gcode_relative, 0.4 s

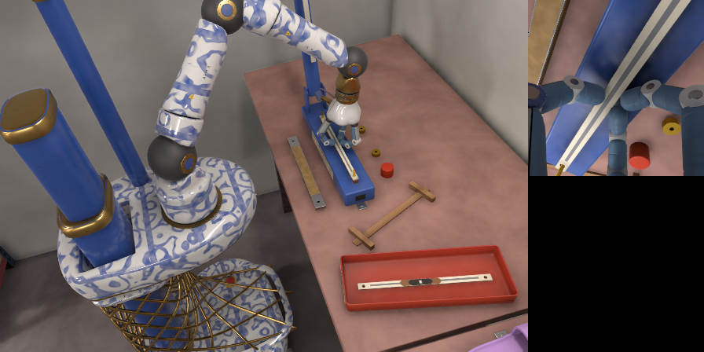R 493 52 838, -16 1 -99, 98 -9 -16, 13, tips 0 -20 133, 11 7 130, -8 7 131. Camera 130 -788 1662, 11 70 -71, 94 -30 -15

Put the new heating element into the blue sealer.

G91 G1 X0.0 Y0.0 Z0.0 A0.0 B0.0 C0.0 S33.6
M100 (thumb) 0.0 -12.0 2.8
M100 (index) 13.4 7.4 3.5
M100 (middle) -15.9 9.7 3.5
